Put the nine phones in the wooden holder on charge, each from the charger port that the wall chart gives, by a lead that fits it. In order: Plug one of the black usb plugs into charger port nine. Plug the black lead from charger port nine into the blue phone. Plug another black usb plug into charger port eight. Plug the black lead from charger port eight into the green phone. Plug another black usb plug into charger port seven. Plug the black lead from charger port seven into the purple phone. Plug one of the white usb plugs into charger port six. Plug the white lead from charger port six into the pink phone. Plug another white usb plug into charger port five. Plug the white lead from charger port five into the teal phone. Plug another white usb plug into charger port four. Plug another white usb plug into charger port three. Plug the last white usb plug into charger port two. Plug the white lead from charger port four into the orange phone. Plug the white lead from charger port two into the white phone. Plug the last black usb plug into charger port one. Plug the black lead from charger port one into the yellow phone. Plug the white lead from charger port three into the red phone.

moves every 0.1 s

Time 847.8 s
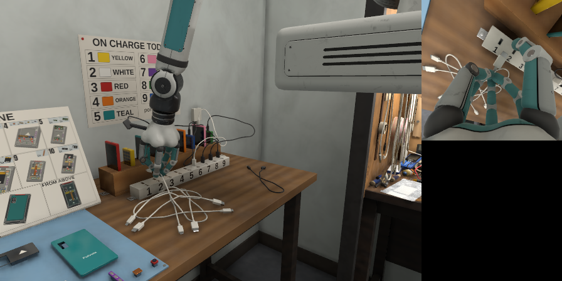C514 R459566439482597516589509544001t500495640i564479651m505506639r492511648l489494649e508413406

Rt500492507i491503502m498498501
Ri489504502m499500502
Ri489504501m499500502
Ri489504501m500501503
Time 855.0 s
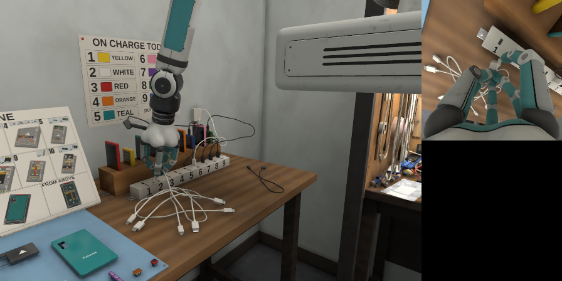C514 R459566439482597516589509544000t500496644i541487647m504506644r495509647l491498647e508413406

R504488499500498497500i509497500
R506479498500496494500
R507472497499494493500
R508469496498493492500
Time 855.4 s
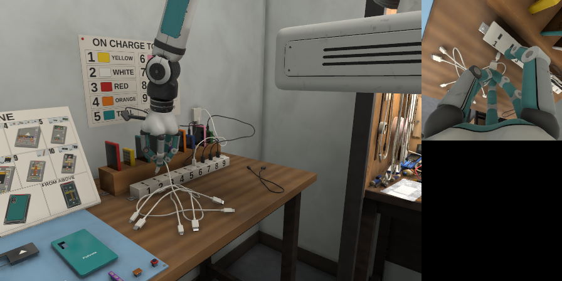C514 R461557438489598515587502550000t500496644i548485647m504506644r495509647l491498647e511408404

R508468496496494493500
R508468496495494493500
R508469497494494494500
R507471498493495495500
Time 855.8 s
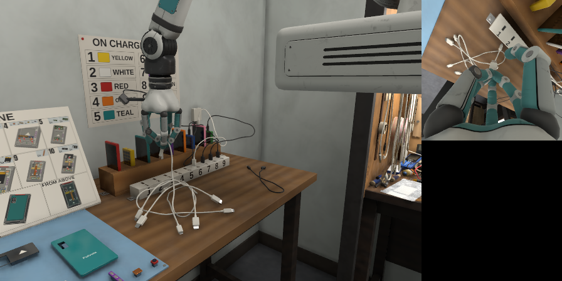C514 R464544436497600507582498558000t500496644i548484647m504506644r495509647l491498647e517399401

R506475498493496497500
R505480498495496498500
R504489499497498499500
hold
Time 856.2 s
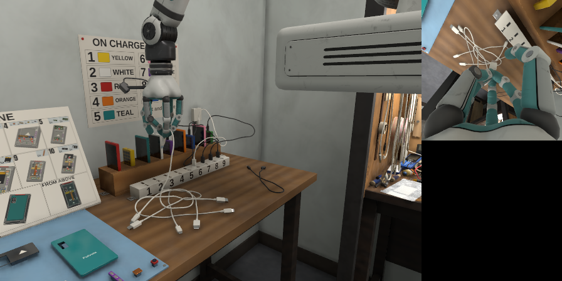C514 R466537435499600500579500561000t500496643i548484647m504506644r495509647l491498647e521396400

hold
hold
hold
hold
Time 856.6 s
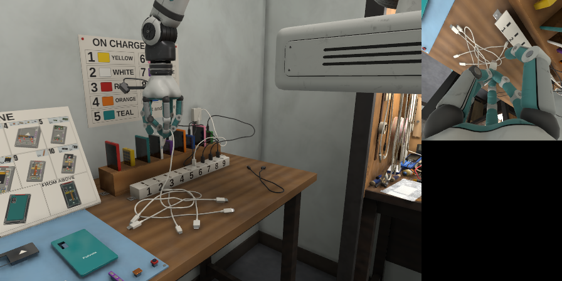C514 R466537436499600500579500561000t500496643i548484647m504506644r495509647l491498647e521396401

hold
hold
hold
R502499501
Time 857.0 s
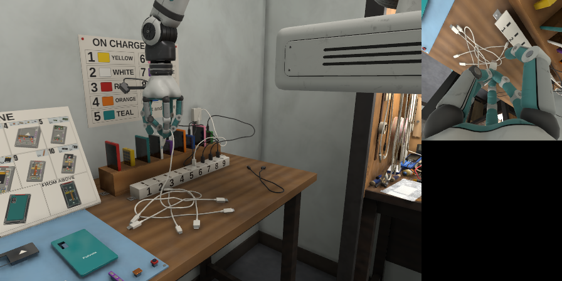C514 R466537436499600500579500561000t500496643i548484647m504506644r495509647l491498647e521396401

hold
hold
hold
hold
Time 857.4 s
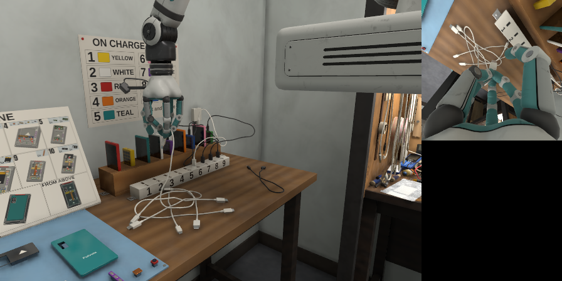C514 R466537436499600500579500561000t500496643i548484647m504506644r495509647l491498647e521396401

hold
hold
hold
hold
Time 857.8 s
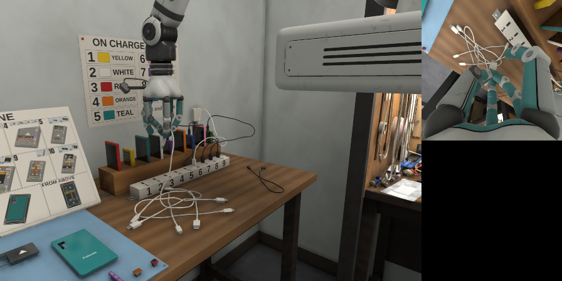C514 R466537436499600500579500561000t500496643i548484647m504506644r495509647l491498647e521396401

hold
hold
hold
hold
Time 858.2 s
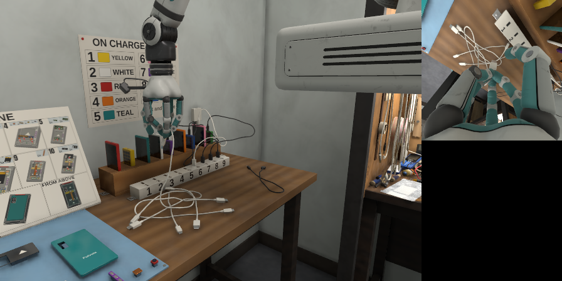C514 R466537436499600500579500561000t500496643i548484647m504506644r495509647l491498647e521396401

hold
hold
hold
hold
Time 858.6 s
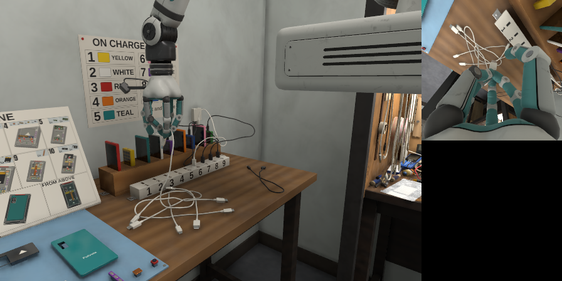C514 R466537436499600500579500561000t500496643i548484647m504506644r495509647l491498647e521396401

hold
hold
hold
R502497499
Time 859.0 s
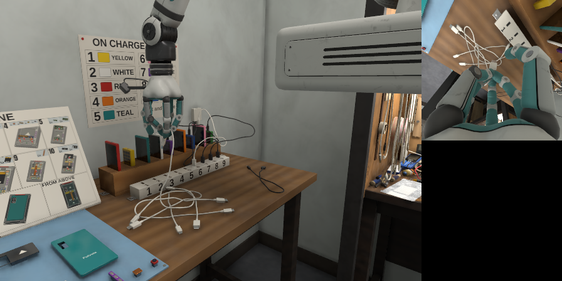C514 R466537436499600500579500561000t500496643i548484647m504506645r495509647l491498647e521396401

R506488498500500499500
R511478496
R514471495
R515468495
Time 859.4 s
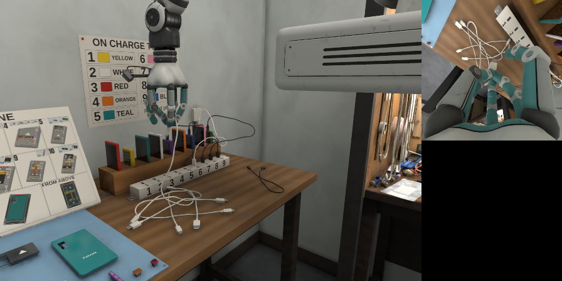C514 R470528434500600500579500561000t500496643i548484647m504506644r495509647l491498647e526390398

R515468495
R515470495
R513475496
R510480497
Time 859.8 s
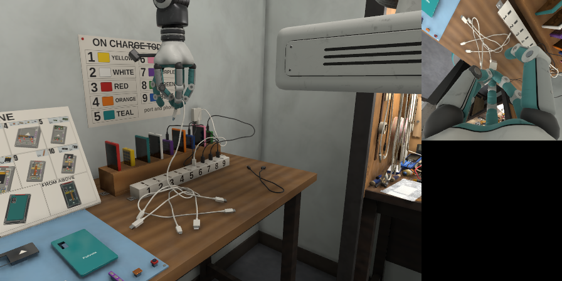C514 R475516432500600500579500561000t500496643i548484647m504506645r495509647l491498647e535383392

R506489499
R502496500
hold
hold
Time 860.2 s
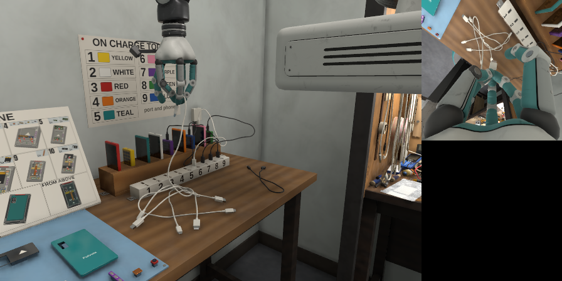C514 R476515432500600500579500561000t500496643i548484647m504506645r495509647l491498647e537382391

hold
hold
hold
hold
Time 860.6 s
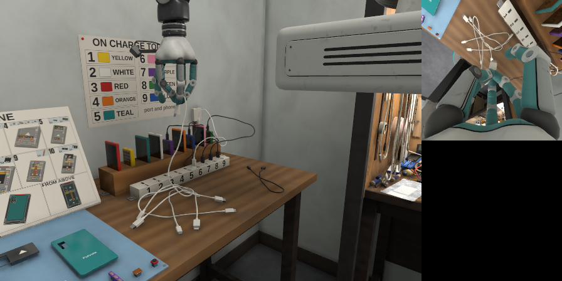C514 R476515432500600500579500561000t500496643i548484647m504506645r495509647l491498647e537381391

hold
hold
hold
hold
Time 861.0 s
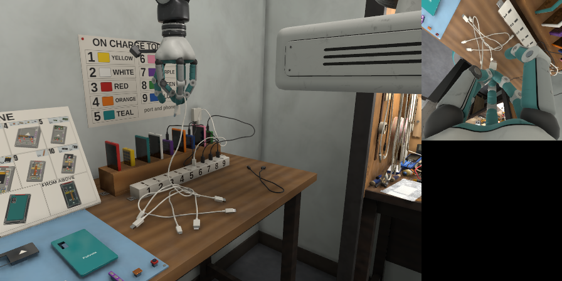C514 R476515432500600500579500561000t500496643i548484647m504506645r495509647l491498647e537382391

hold
hold
hold
hold
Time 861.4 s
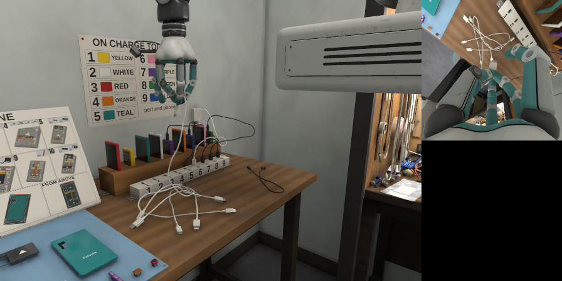C514 R476515432500600500579500561000t500496643i548484647m504506645r495509647l491498647e537382391

hold
hold
hold
R504490500
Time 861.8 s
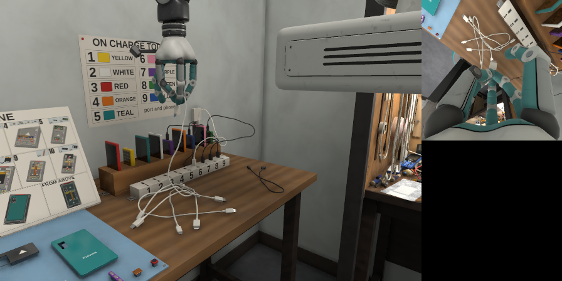C514 R476515432501600500579499561000t500496643i548484647m504506645r495509647l491498647e537382391

R507481500
R509474500
R509473501
R509474501
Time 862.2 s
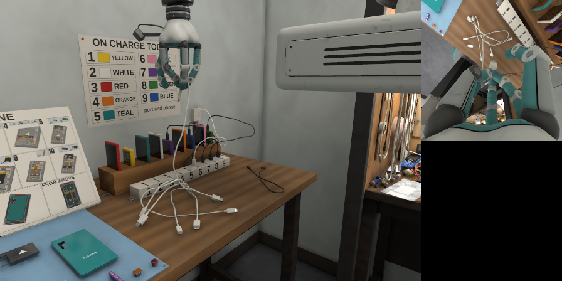C514 R479504432500600500579500561000t500496643i548484647m504506645r495509647l491498647e544378387

R509476501
R507479500
R506483500
R504490500
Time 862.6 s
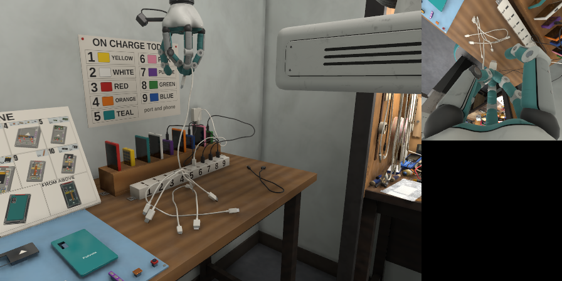C514 R481496432500600500579500561000t500496643i548484647m504506645r495509647l491498647e549375384

hold
hold
hold
hold
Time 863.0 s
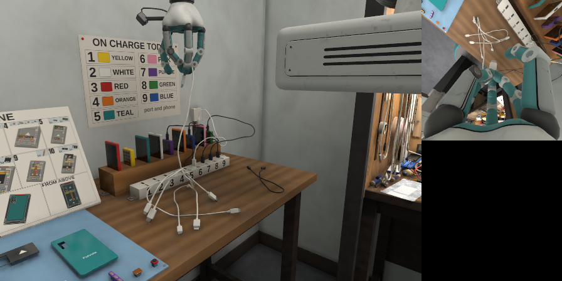C514 R481496432500600500579500561000t500496643i548484647m504506645r495509647l491498647e550375384

hold
hold
hold
hold
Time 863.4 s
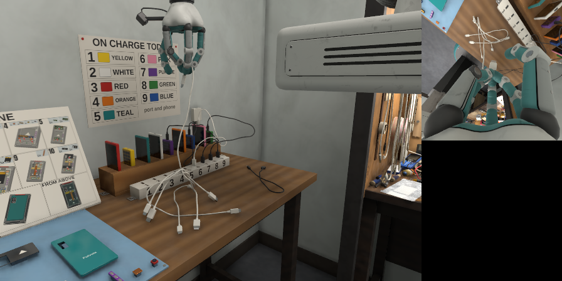C514 R481496432500600500579500561000t500496643i548484647m504506645r495509647l491498647e549375384

hold
hold
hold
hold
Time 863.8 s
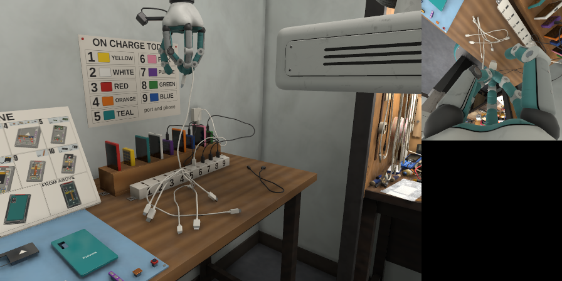C514 R481496432500600500579500561000t500496643i548484647m504506645r495509647l491498647e549375384

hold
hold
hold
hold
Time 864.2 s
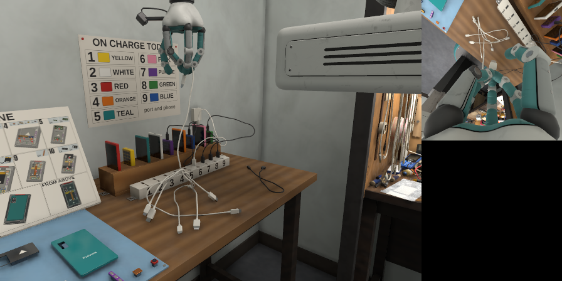C514 R481496432500600500579500561000t500496643i548484647m504506645r495509647l491498647e549375384

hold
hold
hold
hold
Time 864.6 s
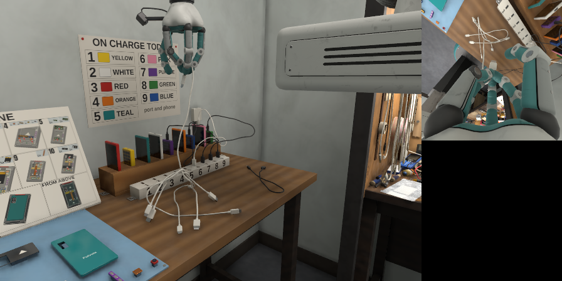C514 R481496432500600500579500561000t500496643i548484647m504506645r495509647l491498647e549375384

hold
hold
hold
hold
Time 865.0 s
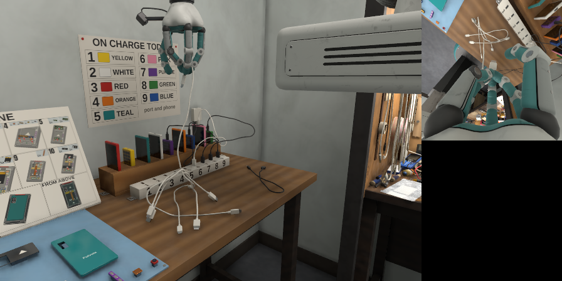C514 R481496432500600500579500561000t500497643i548484647m504506645r495509647l491498647e549375384

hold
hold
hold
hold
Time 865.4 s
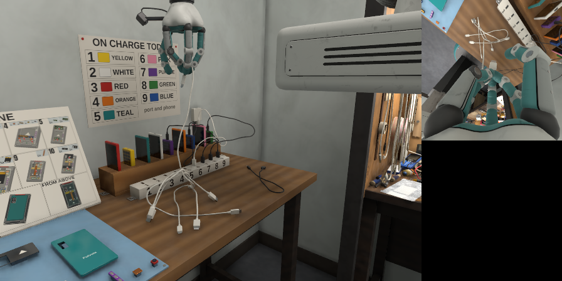C514 R481496432500600500579500561000t500497643i548484647m504506645r495509647l491498647e549375384

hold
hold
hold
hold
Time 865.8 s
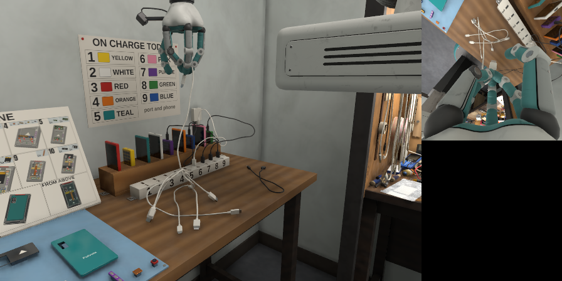C514 R481496432500600500579500561000t500497643i548484647m504506645r495509647l491498647e549375384

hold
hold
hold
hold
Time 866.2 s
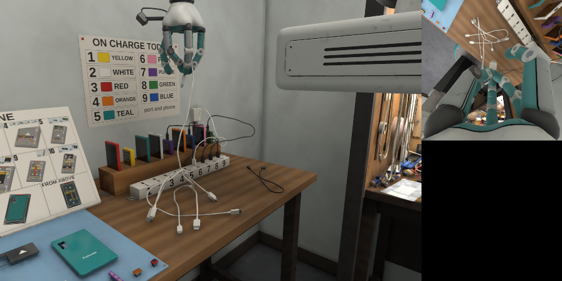C514 R481496432500600500579500561000t500497643i548484647m504506645r495509647l491498647e549375384

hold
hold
R502491499
R502483498
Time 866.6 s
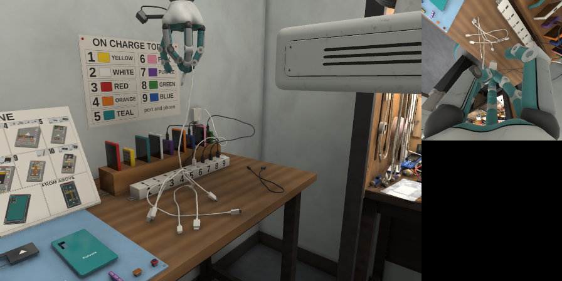C514 R481495432501600500579499561000t500497643i548484647m504506645r495509647l491498647e550375383

R502478497500500501500
R502479497
R502480498
R502482498
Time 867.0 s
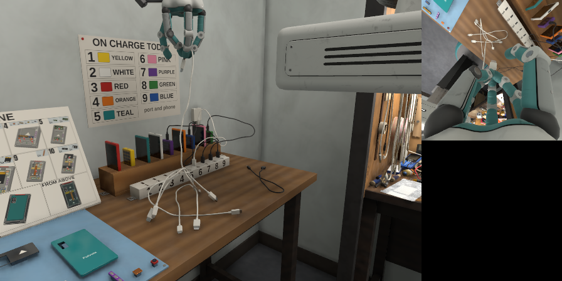C514 R481485430500600500579500561000t500497643i548484647m504506645r495509647l491498647e554373380

R502487499
hold
hold
hold
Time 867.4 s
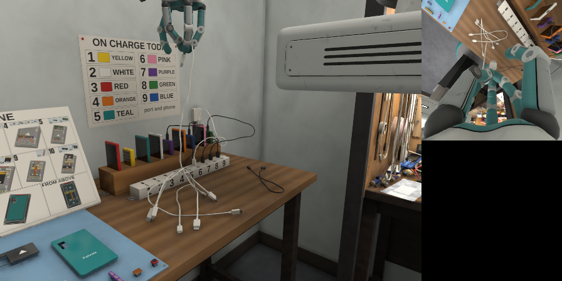C514 R481483430500600500579500561000t500497643i548484647m504506645r495509647l491498647e556373379

hold
hold
hold
hold
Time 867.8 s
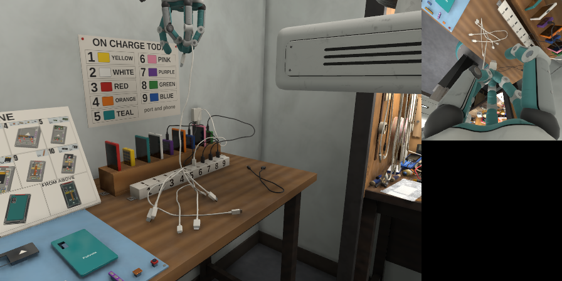C514 R481483430500600500579500561000t500497643i548484647m504506645r495509647l491498647e556373379

hold
R501491500
R501482500
R502477500
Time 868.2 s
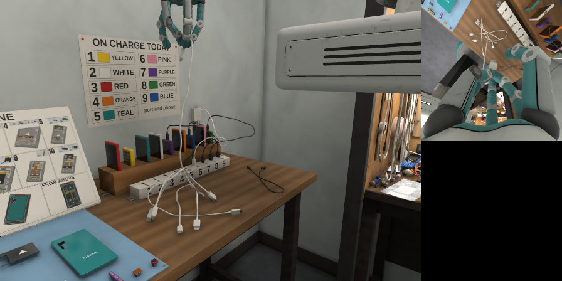C514 R481479430500600500579500561000t500497643i548484647m504506645r495509647l491498647e557372378

R503477500
R502478500
R502478500
R501478500
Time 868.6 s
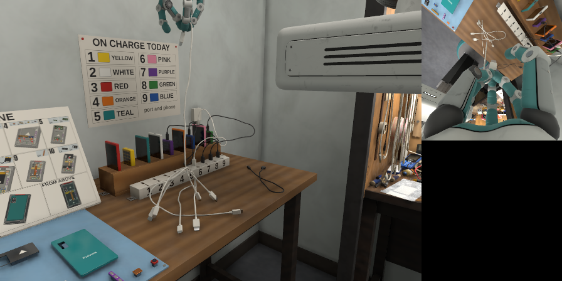C514 R481470430500600500579500561000t500497643i548484647m504506645r495509647l491498647e560372376

R502478500
R502479500
R502480501
R502487501
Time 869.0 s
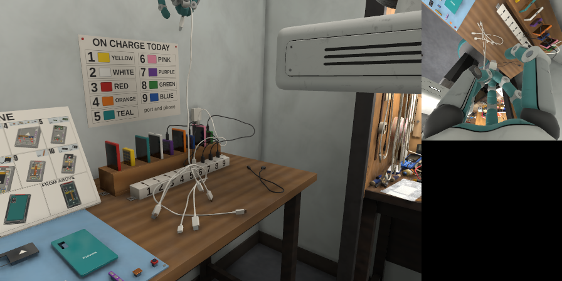C514 R481461430500600500579500561000t500497643i548484647m504506645r495509647l491498647e562371375

hold
hold
hold
hold
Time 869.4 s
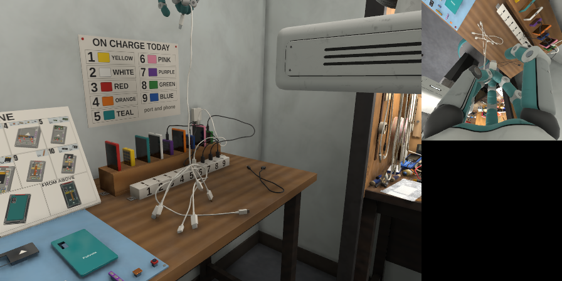C514 R481461430500600500579500561000t500497643i548484647m504506645r495509647l491498647e563371374

hold
hold
hold
hold
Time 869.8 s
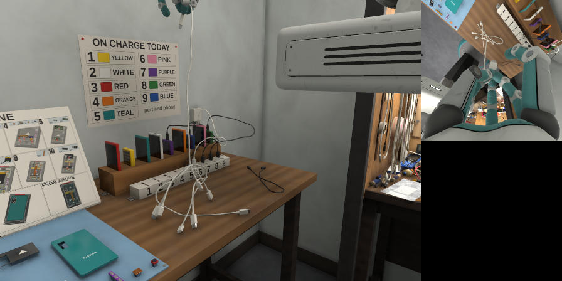C514 R481461430500600500579500561000t500497643i548484647m504506645r495509647l491498647e563371375

hold
hold
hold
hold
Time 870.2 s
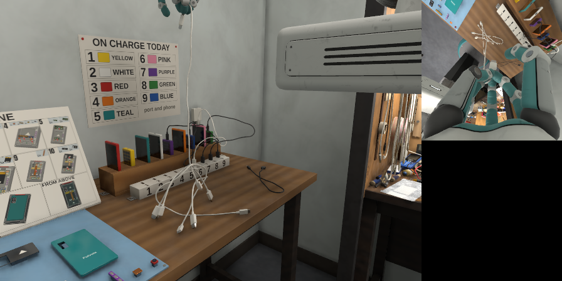C514 R481461430500600500579500561000t500497643i548484647m504506645r495509647l491498647e563371375

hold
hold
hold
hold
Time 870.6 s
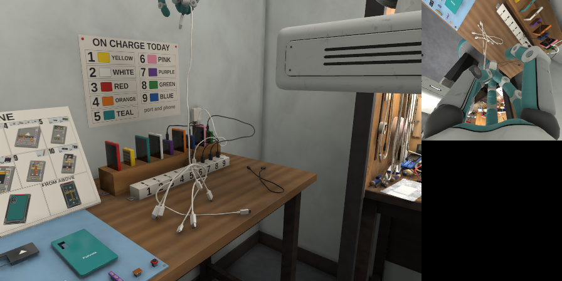C514 R481461430500600500579500561000t500497643i548484647m504506645r495509647l491498647e563371375

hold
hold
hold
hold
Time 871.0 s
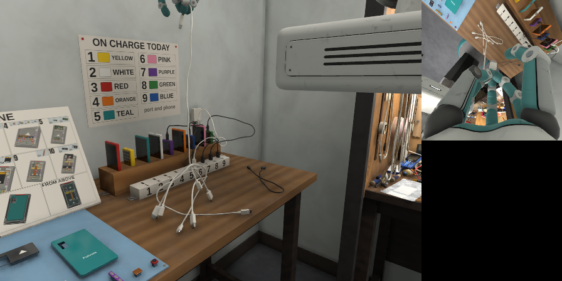C514 R481461430500600500579500561000t500497643i548484647m504506645r495509647l492498647e563371375

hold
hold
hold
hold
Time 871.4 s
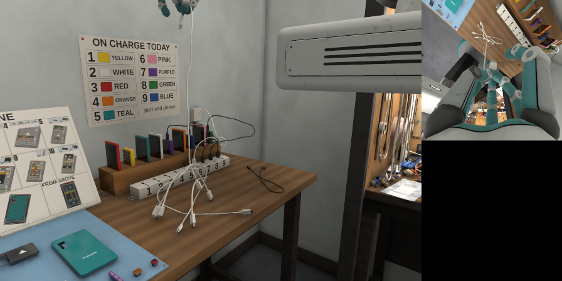C514 R481461430500600500579500561000t500497643i548484647m504506645r495509647l491498647e563371375

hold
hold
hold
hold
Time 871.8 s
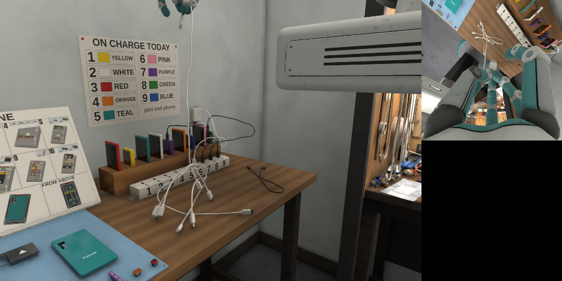C514 R481461430500600500579500561000t500497643i548484647m504506645r495509647l492498647e563371375

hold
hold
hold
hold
